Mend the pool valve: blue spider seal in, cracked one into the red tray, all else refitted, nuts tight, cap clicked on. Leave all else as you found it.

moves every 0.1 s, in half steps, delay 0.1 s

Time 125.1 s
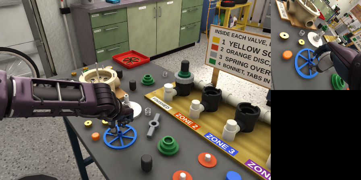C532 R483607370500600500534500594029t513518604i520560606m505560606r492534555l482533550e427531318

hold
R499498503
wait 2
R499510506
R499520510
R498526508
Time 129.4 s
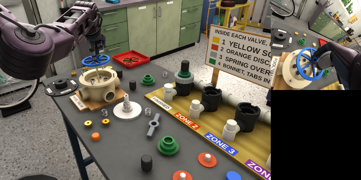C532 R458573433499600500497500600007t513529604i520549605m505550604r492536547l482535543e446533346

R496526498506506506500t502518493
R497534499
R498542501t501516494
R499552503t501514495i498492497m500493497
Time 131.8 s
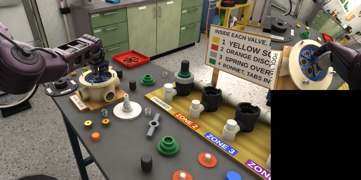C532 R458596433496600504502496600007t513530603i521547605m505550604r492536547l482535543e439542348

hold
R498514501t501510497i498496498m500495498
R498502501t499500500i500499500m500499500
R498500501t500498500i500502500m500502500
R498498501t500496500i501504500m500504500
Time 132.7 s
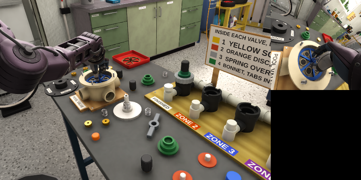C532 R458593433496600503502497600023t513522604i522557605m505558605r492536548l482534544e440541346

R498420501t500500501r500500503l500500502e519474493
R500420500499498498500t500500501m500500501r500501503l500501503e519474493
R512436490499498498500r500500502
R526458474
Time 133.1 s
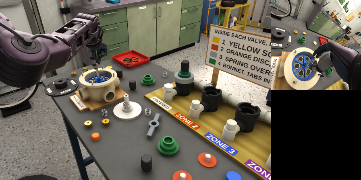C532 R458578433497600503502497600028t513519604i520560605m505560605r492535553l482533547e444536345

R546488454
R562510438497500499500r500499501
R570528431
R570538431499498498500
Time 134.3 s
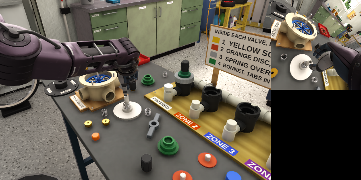C532 R488594404499600500499500600028t513519605i520560605m505560606r492533555l482533550e444532338

hold
hold
hold
R498506501
R498514501
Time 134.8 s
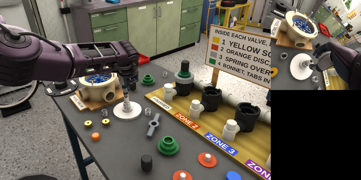C532 R488594404499600500499500600028t513519605i520560605m505560606r492533555l482533550e443532338

R498520501
R497522499
R498520501
R498516501t500506500i500497501m500494500
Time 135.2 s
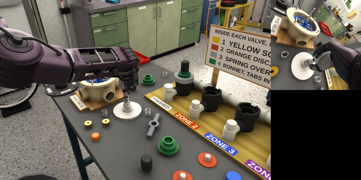C532 R488599404499600500499500600028t513519605i520560605m505560606r492533555l482533550e443534340

R498510501
Ri500496501m500494500
Rt500505500i500494500m500494500
R498498501t500505500i500493500m500494500
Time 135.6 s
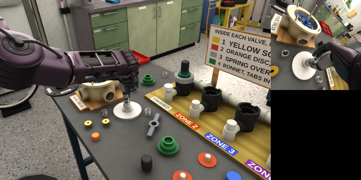C532 R488601404499600500499500600018t513525605i520557606m505554606r492533555l482533550e442535341

Rt500505500i500492500m500494500
Rt500501499i500493499m500498499
Rt500502499i499497499m500497499
Rt500508498i499496499m500496498
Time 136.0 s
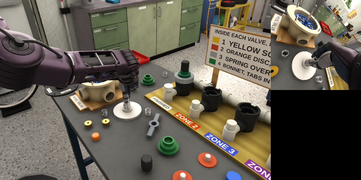C532 R488601404499600500499500600011t513526605i521550606m505550606r492533555l482533550e442535341

Rt501513496i499496498m500494497r500500497l500500498
R498490501
R498478501i499495498
R498454501r500500498l501500498
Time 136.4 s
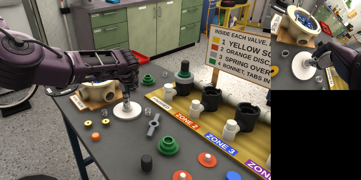C532 R488600404499600500499500600009t513528604i521550606m506549606r492533553l482533548e442535341

R498430501t501512496i498494498m499493497r500500498
R493410504t501513496i498493498r500500498l501500498
R486398511t501515496i498492498m499492497r500500498l500500498
R473400525t501515495r500500498
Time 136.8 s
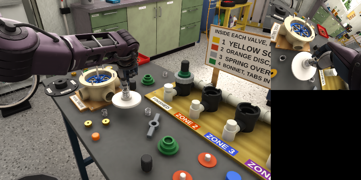C532 R487585404500600500499500600008t513529604i520550606m505549605r492533551l483533546e445528336

R459406540i499492497r500500498l500500498
R445416555r500501498
R436426563
R430436569
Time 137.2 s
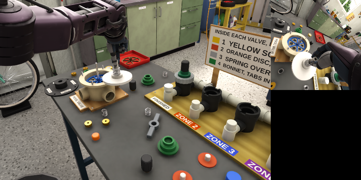C532 R479567413500600500499500600008t513529605i521549606m505549606r492534549l482533544e448519332

R428446573
R428464573
R432482568500500500500
R445502552r499501499l500501499
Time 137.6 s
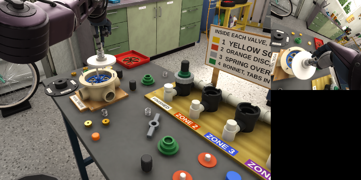C532 R464558427500600500499500600008t513529605i521549606m505549606r492534548l482533544e450521339

R467516531
R484520513
hold
hold
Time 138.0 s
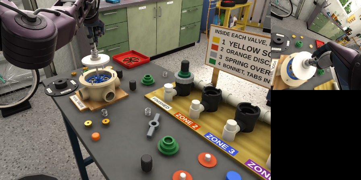C532 R459561433500600500499500600008t513529605i521549606m505549606r491535547l482534543e450527345

hold
hold
hold
hold
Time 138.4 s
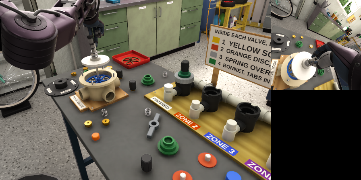C532 R459561433500600500499500600008t513529605i521549606m505549606r491535547l482534543e450528345

R497498499
hold
hold
R497506502
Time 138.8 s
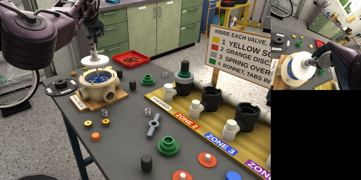C532 R459561433500600500499500600008t513529605i521549606m505549606r491535547l482534543e450527345

R497516502
R498528501t500514495m500492496r500501499l500501500
R497534499
R497540499
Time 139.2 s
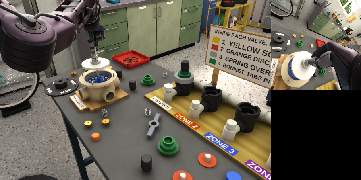C532 R459566433500600500499500600008t513529605i521549605m505549606r491535547l482534543e449529345

R497544499
R497546499
R497544499
R496540500
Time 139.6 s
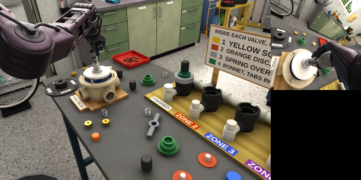C532 R459575433500600500499500600008t513529605i521549605m505549606r491536547l482535543e446532345

R497534499
R497526499
R497518499
hold
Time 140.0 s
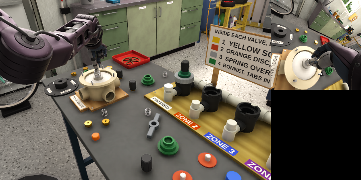C532 R458582433500600500499500600008t513529605i521549605m505549606r491536547l482535543e444535345

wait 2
R498500501t500507498i499497499m500496498
Rt501500500i500499500m500499500
Rt500498500i500502500m500502500
R498498501t500499500i500501500m500501500
R497488499t500498500i500503500m500503500
R494476502t500496500i500504500m500505500r500500501
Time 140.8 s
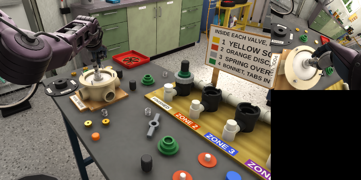C532 R458583433500600500499500600012t513526605i521551606m505551606r491536547l482535543e444536346

R478470510t500485500i500516500m500517499r500498502l500499503
R455476519t500474499i500526499m500526499r500499505
R430494528500502500500i499522499r500499504l501498505
R413512535t500486499i499513499
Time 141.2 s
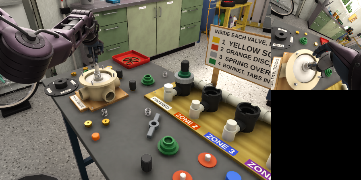C532 R454578434500600500499500600039t513514605i521565606m505566606r491534549l481534545e445535346

R406526539500502500500r500500502l500500502
R403534539500502500500m500501500l500500501
R405540537500504500500r500500502l500500502
R408546538
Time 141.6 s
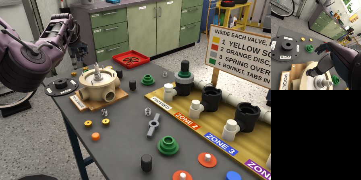C532 R436582442500600500501500600066t513500604i520578605m505579605r491534552l482533548e438545352

R411552536500502500500r500500502
R416556533500502500500
R426558529500502500500
R441556524500502500500r500500501
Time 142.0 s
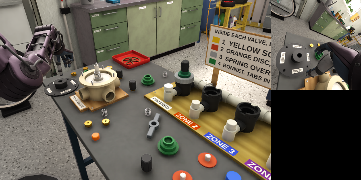C532 R418593449500600500503500600066t513500604i520578605m505579605r491534555l482533550e426556360

R464546514
R483532506
R494518502
hold
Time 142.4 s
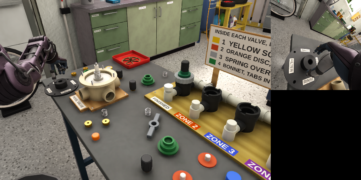C532 R410602452500600499504501600066t513500604i520578605m505579605r492534555l482533550e418560363

hold
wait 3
R501500502
hold
R499500503
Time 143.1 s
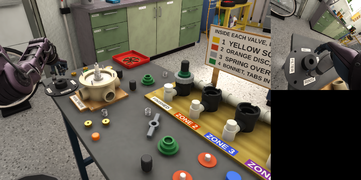C532 R410603452500600500504500600066t513500604i520578605m505579605r492534555l482533550e418560363

hold
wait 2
R500508500
R500516500
R498522501
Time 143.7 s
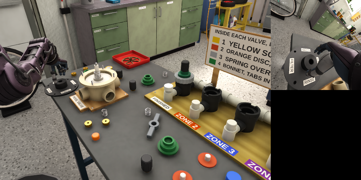C532 R410604452500600500504500600066t513500604i520578605m505579605r492534555l482533550e418560363

R498522501
R498522501
R498518501t500507500i500494500m500495500
hold
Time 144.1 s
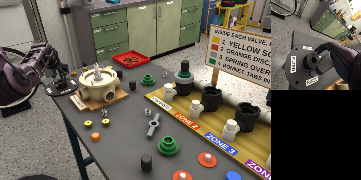C532 R410608452500600500504501600066t513500604i520578605m505579605r492534555l482533550e417561363

Ri500494500m500495500
Rt500506500i500494500m500495500
Rt500506500i500494500m500495500
Ri500494500m500495500
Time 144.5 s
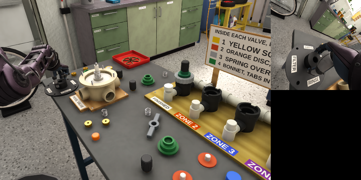C532 R410610452500600500504500600053t513507604i520571605m505573605r492534555l482533550e416561363

Rt500499500i500500501m500495500
Rt500503500i500498500m500499500
Rt501511500i499495500m500497500r500500499l501500499
Rt501519498i499492499m500494499r500500497l501500498
R499494503t501521497i499491499m500492498
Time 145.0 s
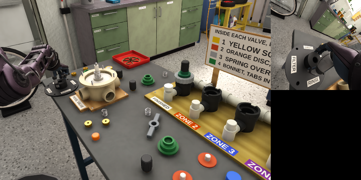C532 R410610452500600500504500600049t513508604i520569605m505570605r492534555l482533550e417561363

R499480503i499490499m500491498l501500498
R499458503i499489499r500500498l501500498
R498434501r500500498
R503416498r500500498l500500498
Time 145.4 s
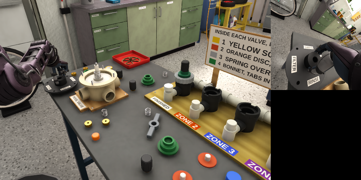C532 R410604452500600500504500600047t512510604i520569605m505569605r492534552l483533547e418560363

R511404495
R528402489r500500498l500500498
R549408480e572456494
R566420474e600428481
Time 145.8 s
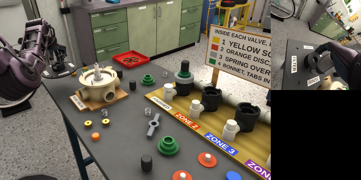C532 R414585451500600500504500600047t512510604i520569605m505569605r492534550l482533545e424557364

R579430471500502500500r500501498l500501499e606408469
R588442467e585412459
R590452463
R594460461
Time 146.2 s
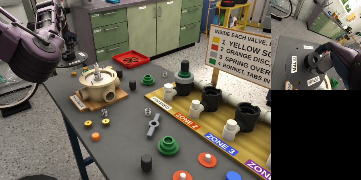C532 R431571444500600500505500600047t512510604i520569605m505569605r492535548l482534544e443541358

R597470461
R598482463r500501499l500501499
R587500465
R566514474499502498500
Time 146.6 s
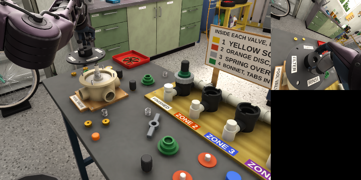C532 R451566436499600500505500600047t512510604i520569605m505569605r492535547l482534543e450528348

R536522486
R513520494
R502512499
hold
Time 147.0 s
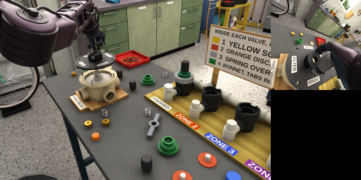C532 R459570433500600499506501600047t512510604i520569605m505569605r492536547l482535543e450525344

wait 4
R496498500
hold
hold
hold
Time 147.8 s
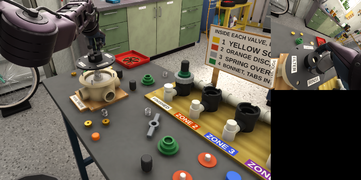C532 R458570433500600499506501600047t512510604i520569605m505569605r492536547l482535543e450526344

R496506500
R496516500500502500500
R497528499
R498536501
R498542501
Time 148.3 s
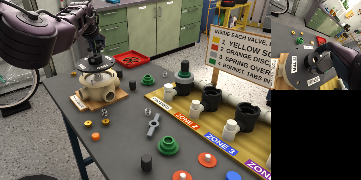C532 R458574433500600499507501600047t512510604i520569605m505569605r492536547l482535543e449527344

R498544501
R498540501
R498534501
R497526499
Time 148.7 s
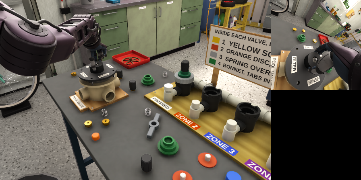C532 R458582433500600499507501600047t512510604i520569605m505569605r492536547l482535543e447531345

R497518499
R498510501
hold
hold
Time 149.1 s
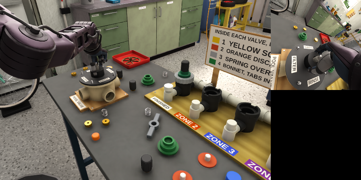C532 R458587433500600500507500600047t512510604i520569605m505569605r492536547l482535543e446533345

Rt502514499i499492500m500493499
Rt500505500i500497500m500498500
Rt500499500i500501500m500501500
R498498501t500497500i500503500m500503500
R497486499t500495500i500505500m500505500
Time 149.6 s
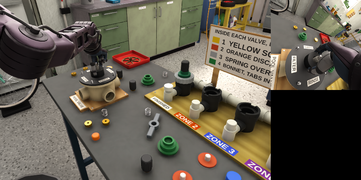C532 R458587433500600499507501600049t512508604i520570606m505570605r492536547l482535543e446533346

R497472502500498500500t501503500i499499500m500498500r500498508l501498507
R490460511500494500500t501512499i499494499m500493499r500498507l501498506
R477458524500490500500t501520498i499489499m500489498r500500503l500499503
R459474548500484500500t500505500i500495500m500495500r500500503l500500503
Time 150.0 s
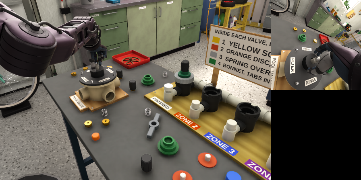C532 R458582434500600499505501600048t513510604i520571605m505570605r492534553l483533548e448531346

R441496567500480500500i501499500m500500501l500500502
R431516581500476500500t500503500i500497500m500497500r500500501l500500501
R427528583500476500500t500498500i500498500m500499500r500500501l500500501
R428536580500476500500t500498500
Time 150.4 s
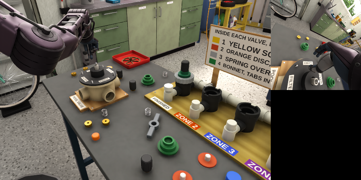C532 R447580446500600499491501600035t513517604i520565605m505565605r492534555l482533550e447536357

R431540578500476500500
R431546578501476502500
R433548574502476499500
R435554573502476499500
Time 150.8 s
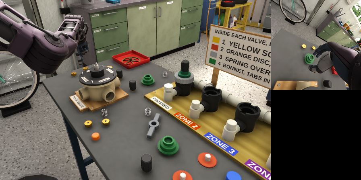C532 R433588462500600499474501597035t513515604i520563605m505564605r492534555l482533550e442544374

R437556569502476499500
R444560560500478500500
R454558551500480500500
R470548531500486500500
